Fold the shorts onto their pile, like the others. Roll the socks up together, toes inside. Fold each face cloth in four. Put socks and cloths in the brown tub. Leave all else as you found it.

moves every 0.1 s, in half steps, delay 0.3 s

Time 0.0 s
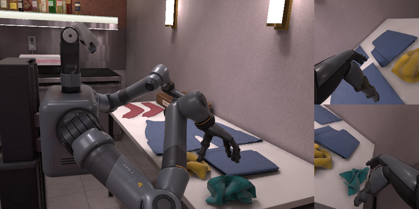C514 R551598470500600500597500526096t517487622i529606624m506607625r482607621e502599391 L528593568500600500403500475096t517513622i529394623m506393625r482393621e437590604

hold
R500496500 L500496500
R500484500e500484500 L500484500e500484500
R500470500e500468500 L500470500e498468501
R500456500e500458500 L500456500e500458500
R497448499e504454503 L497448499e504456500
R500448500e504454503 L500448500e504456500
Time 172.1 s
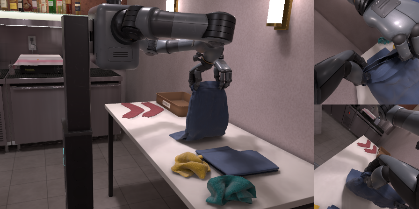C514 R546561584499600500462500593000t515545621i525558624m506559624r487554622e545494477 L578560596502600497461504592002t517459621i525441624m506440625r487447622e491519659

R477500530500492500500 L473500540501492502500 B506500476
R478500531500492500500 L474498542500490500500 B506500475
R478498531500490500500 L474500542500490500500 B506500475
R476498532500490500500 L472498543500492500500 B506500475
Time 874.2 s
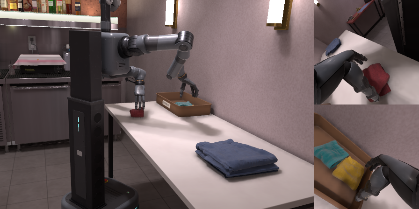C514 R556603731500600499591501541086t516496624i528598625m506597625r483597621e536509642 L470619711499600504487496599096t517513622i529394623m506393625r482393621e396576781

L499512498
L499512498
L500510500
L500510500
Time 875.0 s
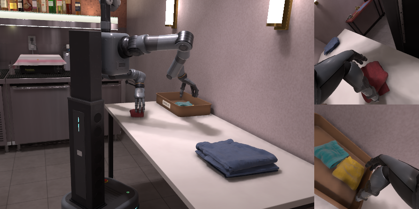C514 R556603731500600499591501541086t516496624i528598625m506597625r483597621e536509642 L470624711500600504487496599096t517513622i529394623m506393625r482393621e395576780

L498512501
L497512499
L500512500
L500512500
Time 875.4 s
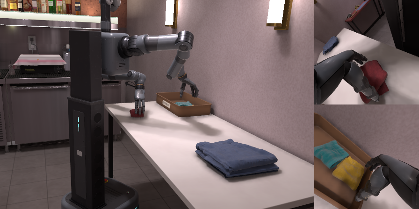C514 R556603731500600499591501541086t516496624i528598625m506597625r483597621e536509642 L470627711500600505487495599096t517513622i529394623m506393625r482393621e395577780

L500510500503500501500
L500510500
L500510500
L500512500
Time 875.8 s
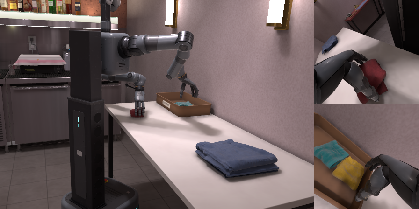C514 R556603731500600499591501541086t516496624i528598625m506597625r483597621e536509642 L470629711500600505487495599096t517513622i529394623m506393625r482393621e395577779

hold
hold
hold
hold
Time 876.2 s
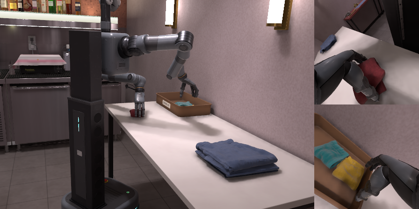C514 R556603731500600499591501541086t516496624i528598625m506597625r483597621e536509642 L470632711499600507487493599096t517513622i529394623m506393625r482393621e395578779

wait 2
Lt500498501i500502501m500502500r500502500
hold
Lt500496501i500504501m500505500r500505500
Li500501500m500502500
Lt500493502i500504501m500504500r501507500
Lt499498500i500501500m500501500r500501500
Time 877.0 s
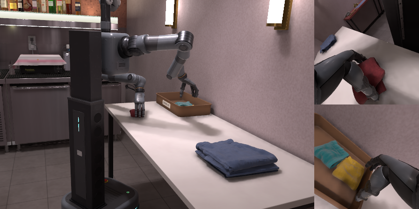C514 R556603731500600499591501541086t516496624i528598625m506597625r483597621e536509642 L470632711499600507487493599096t517512622i529395624m506395625r482395621e395578779

Lt499498500i500503500r500502500
Lt500498500i500504500m500501500r500504500
Lt500492502i500507501m500504500r501506500
Lt500490502i500507501m500505500r501506500
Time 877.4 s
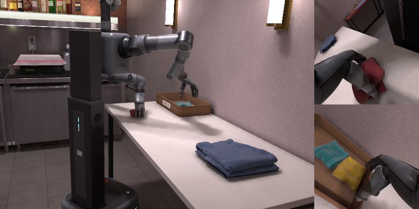C514 R556603731500600499591501541086t516496624i528598625m506597625r483597621e536509642 L470632711499600507487493599092t517507624i529398625m506398624r483400621e395578779

Lt500490502i500506501m500505500
hold
Lt500496500i500503500m500502500r500502500
hold
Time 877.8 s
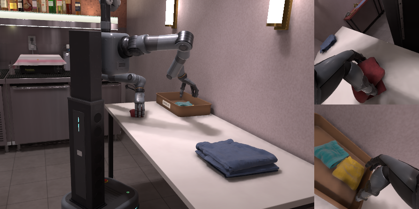C514 R556603731500600499591501541086t516496624i528598625m506597625r483597621e536509642 L470632711499600507487493599081t517500625i528405625m506402624r483406621e395578779

Lt500498499m500501500
Lt500498499i500501500m500502500r500502500
Lt500498499i500502500m500503500
Lt500497500i500503500m500503500r500503500
Lt500496500i500504500m500504500r500504500
Lt500496500i500504500m500504500r500504500
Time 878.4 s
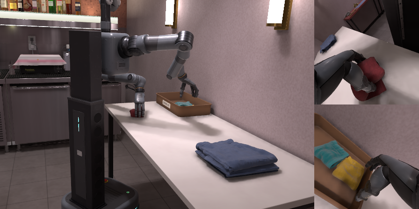C514 R556603731500600499591501541086t516496624i528598625m506597625r483597621e536509642 L470632711499600507487493599068t517492625i527410626m506406624r483409621e395578779

Lr500503500
Lt500496499i500504499m500503500r500503500
Lm500503500r500503500
Lt500495499i500505499m500505500r500505500
Lt500493499i500506500m500507500r501507500
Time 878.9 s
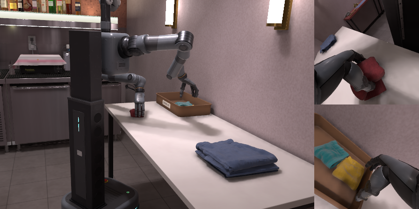C514 R556603731500600499591501541086t516496624i528598625m506597625r483597621e536509642 L470632711499600507487493599058t517487625i527416625m506411624r484414621e395578779

Lt500493499i499507500m500507500r501507500
Lt500493499i499507500m500507500r501507500
Lt500493499i499507499m500507499r501507500
Lt500494499i500506499m500506499r501506500
Lt500494499i500506499m500505499r501506500
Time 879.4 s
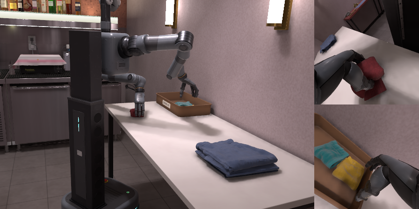C514 R556603731500600499591501541086t516496624i528598625m506597625r483597621e536509642 L470632711499600507487493599044t517481623i526422625m506418625r485421621e395578779

Lt500495499m500504500
Lt500495499i500504500m500504500r500504500
Li500504500r500503500
Lt501496500i500504500m500503500r500503500
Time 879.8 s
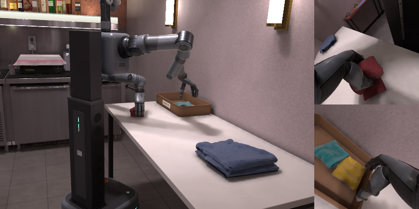C514 R556603731500600499591501541086t516496624i528598625m506597625r483597621e536509642 L470632711499600507487493599031t517474622i526429624m506425624r485428621e395578779

Lt501496500i500504500m500503500r500503500
Lm500503500r500503500
Lt500496499i500504499m500503500r500503500
Lt500495499i500504499m500503500r500503500
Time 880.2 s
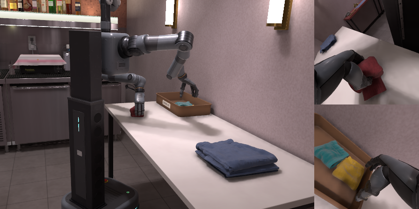C514 R556603731500600499591501541086t516496624i528598625m506597625r483597621e536509642 L470632711499600507487493599023t517470622i525433624m506430624r486433621e395578779

Lm500503500r500503500
Li500503500
Li500504500m500502500r500502500
Lt501495499r500502500
Lm500503500
Lt501494499i500504499r500502500
Lr500502500
Lm500502499r500502500
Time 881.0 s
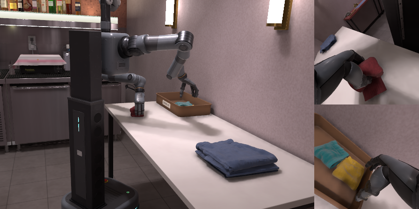C514 R556603731500600499591501541086t516496624i528598625m506597625r483597621e536509642 L470632711499600507487493599016t517468622i525437624m506435624r486438621e395578779

Lt501496499r500502500
Lt500498500i500503500m500502500
Lt500499500i500502500m500501500
L500498500t500496499i500503499m500502500
L498490501t501490498i499506498m500503499r500502500
L499482503502500499500
L499478507503500501500m500503499
L500476509503500501500i500506498
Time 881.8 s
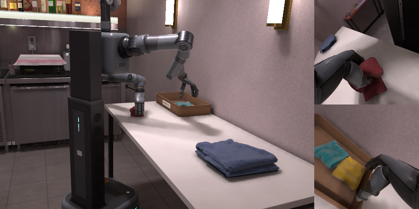C514 R556603731500600499591501541086t516496624i528598625m506597625r483597621e536509642 L470632711499600507487493599016t517469623i525437624m506436624r486440621e395578779

L500474509503498501500t501491497m500503499
L501470511503496501500
L500462513500492500500
L501458520500490500500
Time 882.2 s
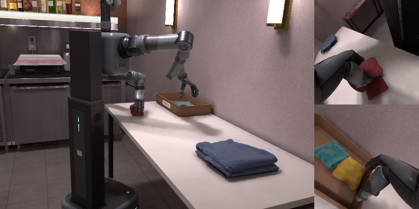C514 R556603731500600499591501541086t516496624i528598625m506597625r483597621e536509642 L470627712499600508487492599013t517467623i525438624m506437624r486441621e396576780

L501456524503490501500
L505454527503490501500
L505454529500490500500
L507456532500488500500
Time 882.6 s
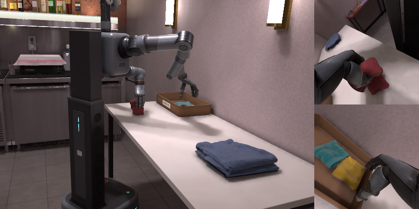C514 R556603731500600500591501541086t516496624i528598625m506597625r483597621e536509642 L470619716498600509481491598012t517467623i525438624m506437624r486441621e395575783

L507458532500486500500
L508462534501482502500e491494509
L512464537501478502500e489496505
L515466539502474499500
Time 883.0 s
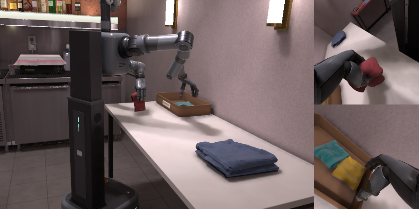C514 R556603731500600500591501541086t516496624i528598625m506597625r483597621e536509642 L471610722498600509474490596012t517467623i525438624m506437624r486441621e394572786

L519466542502472499500
L521466546500472500500
L522468549500474500500
L524472548500474500500
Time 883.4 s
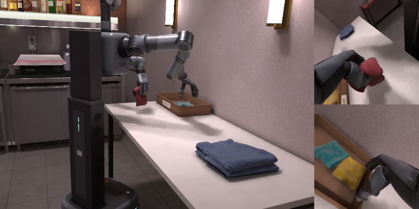C514 R556602731500600500591500541086t516496624i528598625m506597625r483597621e536509642 L474602730496599510459490591012t516467623i525438624m506437624r486441621e391570788

L524474548500472500500
L524476548500472500500
L524480548500474500500
L523484546500474500500
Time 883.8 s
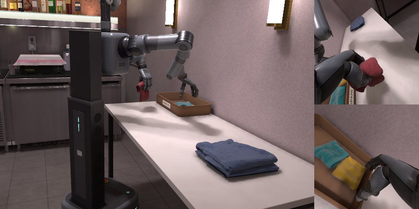C514 R556603731500600499591501541086t516496624i528598625m506597625r483597621e536509642 L479594741494599508439490579012t516466622i525438624m506437624r486441621e390568790

L525486546503472501500
L525488546503472501500
L525488546500474500500
L525488546500474500500
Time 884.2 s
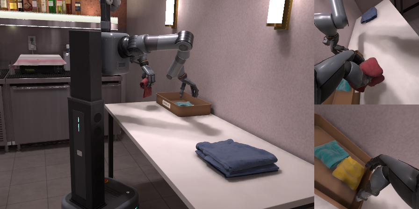C514 R556603731500600499591501541086t516496624i528598625m506597625r483597621e536509642 L484590751492599506425490565012t516466622i525438624m506437624r486441621e390566792

L525488546502472499500
L525492546503472501500
L527492545501474502500
L527494545500474500500
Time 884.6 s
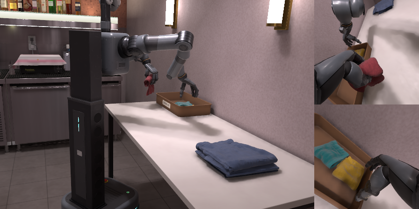C514 R556603731500600499591501541086t516496624i528598625m506597625r483597621e536509642 L489588760490599505414489550012t516466622i525438624m506437624r486441621e392565793

L528496546502472499500
L521498537502478499500
hold
hold
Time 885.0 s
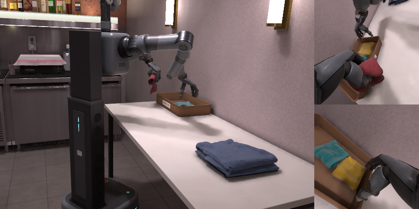C514 R556603731500600499591501541086t516496624i528598625m506597625r483597621e536509642 L496586771488599503405488529012t516466622i525438624m506437624r486441621e395563793

hold
L500500500
hold
hold
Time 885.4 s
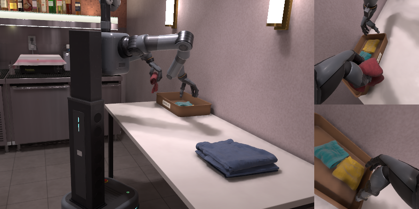C514 R556603731500600499591501541086t516496624i528598625m506597625r483597621e536509642 L498586775488599503403488522012t516466622i525438624m506437624r486441621e396563793

hold
hold
L496500502 B500500499
R501500497 L496500502500498500500 B500500497
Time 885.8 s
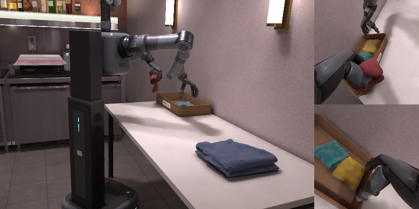C514 R556603731500600499591501541086t516496624i528598625m506597625r483597621e536509642 L498586775488599503403488522012t516466622i525438624m506437624r486441621e396563793

R503500492 L497500504 B500500494
R503500487500502500500 L496498504 B500500490
R504500487500504500500 L494498505500498500500 B500500488
R503500487 L490498507500496500500 B500500486
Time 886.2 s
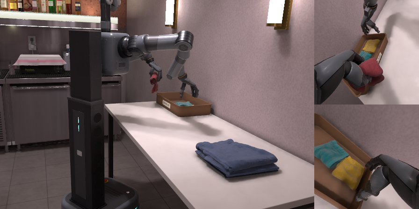C514 R557603731500600499591501540086t516496624i528598625m506597625r483597621e536509642 L498586775489599503403488522012t516466622i525438624m506437624r486441621e396563793

R502500490500502500500 L488500511501496502500 B500500485
R501498493 L483500515501494502500 B500500483
R501498493500502500500 L480500519500494500500 B500500482
R502500490 L479500520500494500500 B500500480
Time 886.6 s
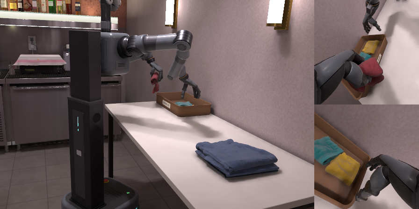C514 R559603724500600499593501536086t516496624i528598625m506597625r483597621e533508636 L500586773489599503404488524012t516466622i525438624m506437624r486441621e398563794

L478500522500494500500 B500500479
R501500493500502500500 L476500523500492500500 B500500478
R499500494 L474500524500492500500 B500500478
R500500496 L474500524500492500500 B500500477
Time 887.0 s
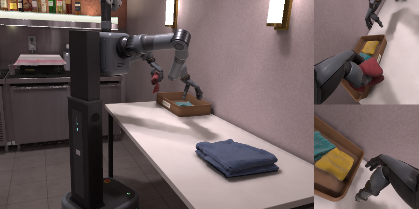C514 R561602712500600499596500529086t516496624i528598625m506597625r483597621e529507629 L501586772488599503404488525012t516466622i525438624m506437624r486441621e400563796

R500500496 L473500527501490502500 B500500476
L473498527501490502500 B500500476
L471500528500490500500 B500500476
L471500528500490500500 B500500477
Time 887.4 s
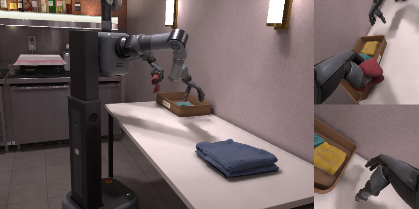C514 R562603702500600500597500522086t516496624i528598625m506597625r483597621e525507620 L501586772489599503404488526012t516466622i525438624m506437624r486441621e401564798

R499498503 L471500530500490500500 B500500478
R500498504 L471498530500492500500 B500500479
R500500504 L473500527500492500500 B500500480
R500500504 L474500524501492502500 B500500482
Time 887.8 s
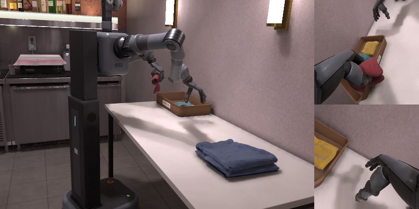C514 R563603690500600500599501514086t516496624i528598625m506597625r483597621e519507612 L501586772488599503404488525012t516466622i525438624m506437624r486441621e402564800

R499500507500498500500 L476500523501492502500 B500500483
R500500509 L478500522500492500500 B500500485
R500500509 L479500522500492500500 B500500487
R500500509500498500500 L480500519500494500500 B500500490
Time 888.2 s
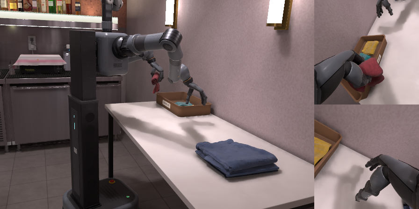C514 R563603683500600500600500509086t516496624i528598625m506597625r483597621e515507606 L501586772488599503404488525012t516466622i525438624m506437624r486441621e401563802

R500500509 L483500515500496500500 B500500492
R500500509500498500500 L487500513500496500500 B500500494
R500498509 L489498510500496500500 B500500496
R501498511500498500500 L493500508
